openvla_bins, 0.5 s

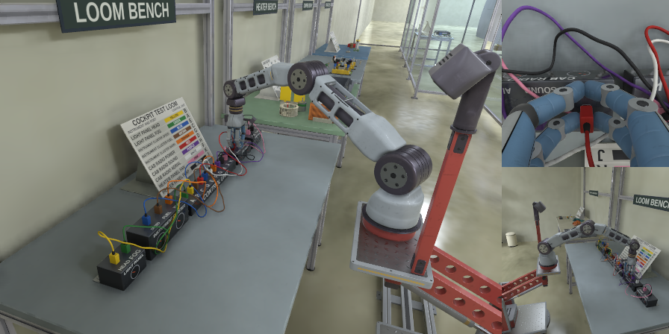R -63 -99 1556, 0 90 43, -33 40 -85, 0, tips 18 -6 146, 18 5 146, -18 13 146, -18 -11 146. Base. Camera 679, 4 -90 -44

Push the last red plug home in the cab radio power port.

130 128 127 128 128 128 41 128 120 129 128 138 130 128 138 131 128 118 130 128 128 128
